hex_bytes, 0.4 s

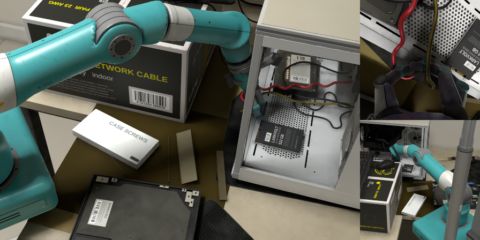R 194 803 825, 35 94 1, 28 -9 -95, 11, tips 0 -16 109, 10 -9 103, -10 29 112. Camera 846, 2 72 69, 100 -2 0

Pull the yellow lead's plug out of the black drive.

7F27E38338147FA7D6FFF80080080080080680C800803816
